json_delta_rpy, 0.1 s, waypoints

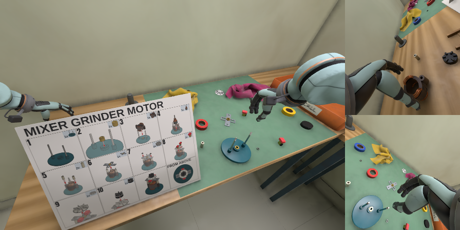R 478 -310 202, 0 0 -100, 99 -13 0, 22, tips 12 22 104, 20 57 105, 5 57 105. L 636 404 71, 0 0 -100, -74 68 0, 80, tips 13 7 104, 20 -85 105, 6 -86 105. Base. Camera 175 -9 506, 72 -8 -69, -10 -100 2

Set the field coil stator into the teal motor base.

{"right": {"position": {"x": 0.1, "y": 0.0, "z": -0.1}, "grip": 0.29, "thumb": {"thumb_x": 0.2, "thumb_y": -0.7, "thumb_z": 0.0}}, "left": {"position": {"x": 0.9, "y": 1.1, "z": -27.9}, "rotation": {"roll": -0.2, "pitch": 0.0, "yaw": -1.9}, "thumb": {"thumb_x": 0.2, "thumb_y": 0.1, "thumb_z": 0.1}, "middle": {"middle_x": 0.0, "middle_y": 0.2, "middle_z": -0.4}}, "base": {"forward": 0.7, "left": -0.1, "turn_left": 0.0}}
